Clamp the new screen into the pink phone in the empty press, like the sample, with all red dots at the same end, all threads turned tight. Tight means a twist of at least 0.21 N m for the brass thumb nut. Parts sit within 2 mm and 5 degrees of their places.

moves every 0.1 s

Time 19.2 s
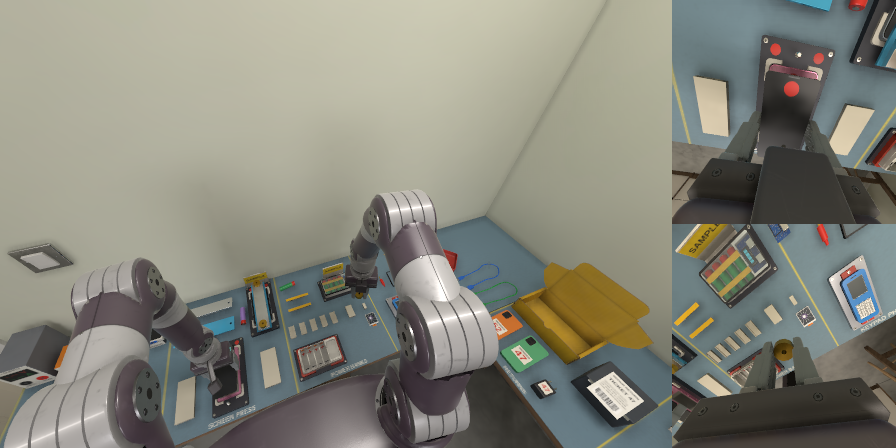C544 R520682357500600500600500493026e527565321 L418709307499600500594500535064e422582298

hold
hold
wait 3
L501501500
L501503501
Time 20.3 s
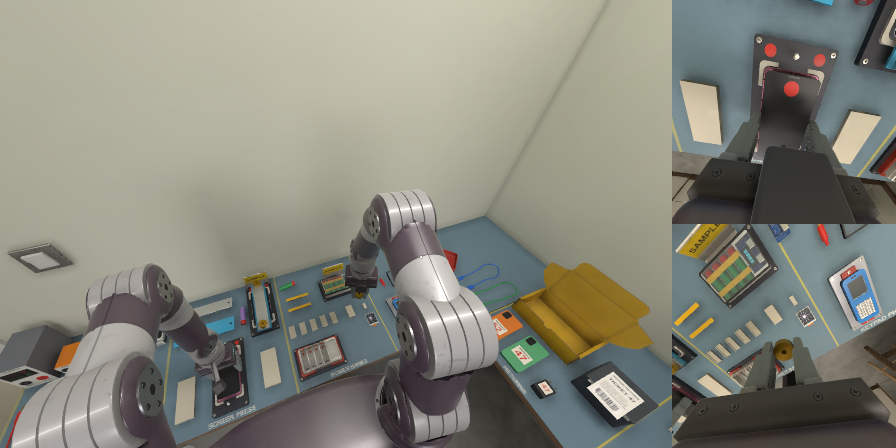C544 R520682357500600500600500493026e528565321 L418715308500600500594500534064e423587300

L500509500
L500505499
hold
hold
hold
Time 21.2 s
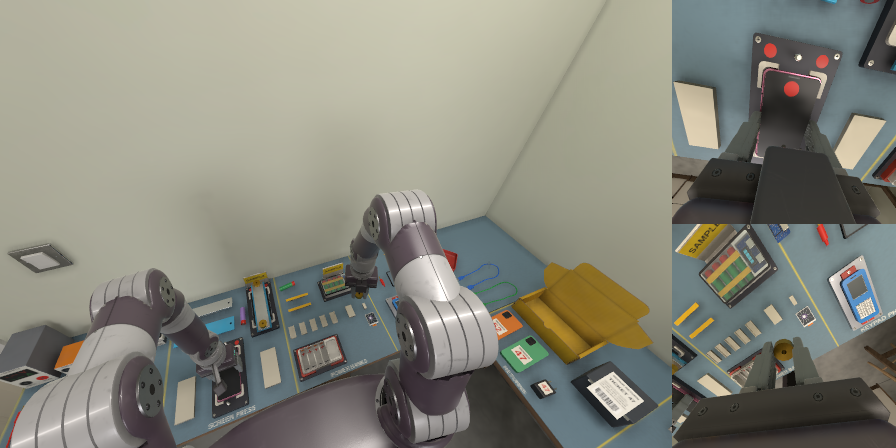C544 R520682357500600500600500493026e527565322 L418716308500600501594500535064e422589299

L499500499500500500509
hold
hold
L501497499
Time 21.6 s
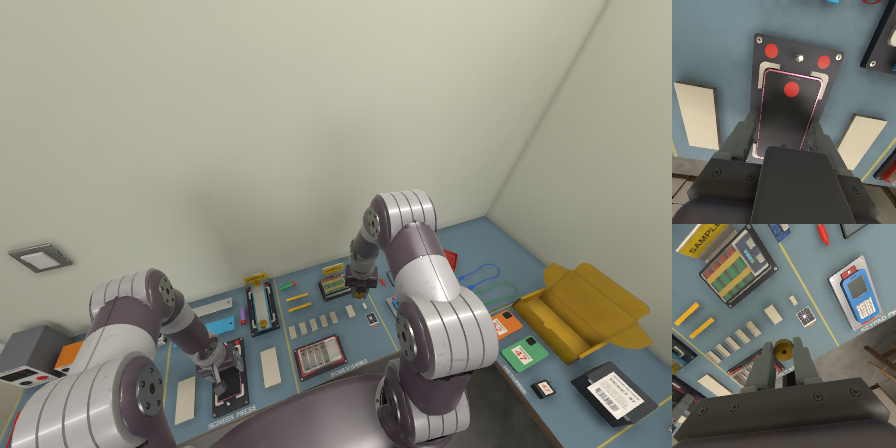C544 R520682357500600500600500493026e528565321 L418717308500600500594500535073e422589299

L501491499
L499483500500498500500
L494475506500490500500
L490473511500483500500
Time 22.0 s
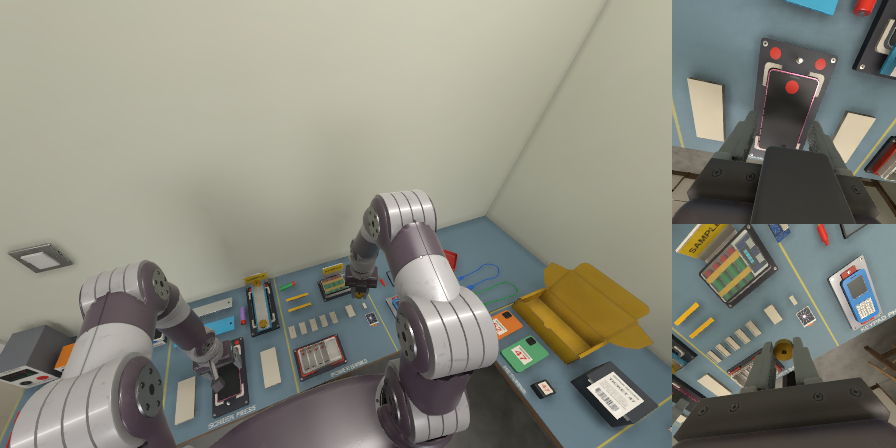C544 R520682357500600500600500493026e527565322 L418712309500600501593500538073e422583300

L492482508500487500500
hold
L501499499
L502499499500500499500
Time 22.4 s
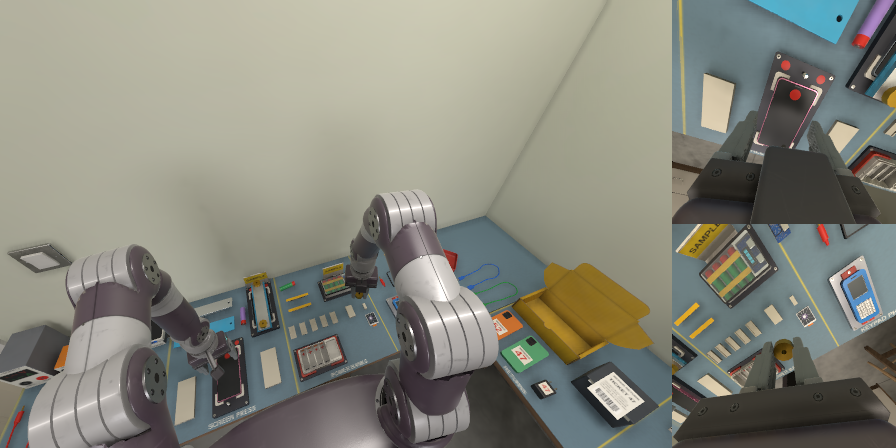C544 R520682357500600500600500493026e528565321 L415706312500600500586500551073e420578302

hold
L500500499500499500500
L492500510500485500500e497502500
L480499525500466500500e491505502
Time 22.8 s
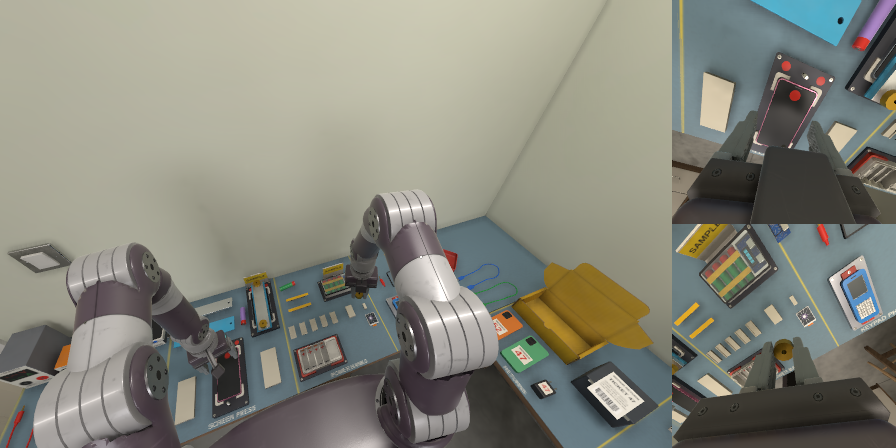C544 R520682357500600500600500493026e528565321 L414706313499600500583501556073e419578303

L470499537501451499500e487509504
L467498541501447499500e486511504
L466498539500447500500
L466498538500448500500
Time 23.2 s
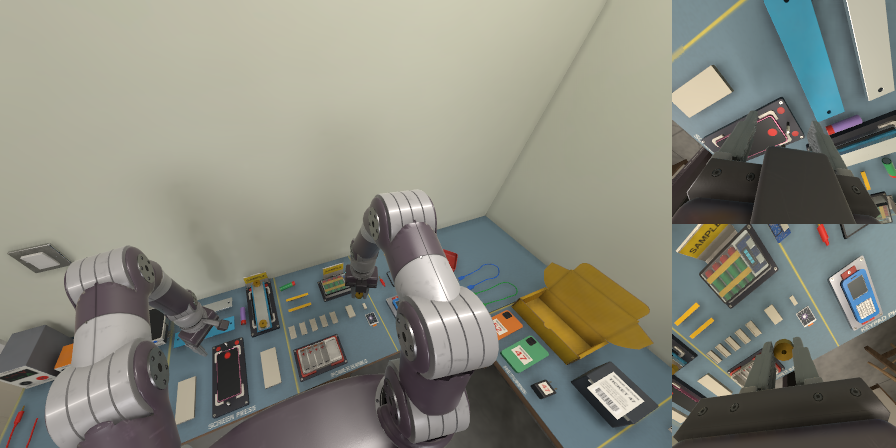C544 R520682357500600500600500493026e528565321 L402705327500600500532500595073e414583305

L471502533501454501500
L478508526501465501500
L486516516501478501500
L493523507501490501500
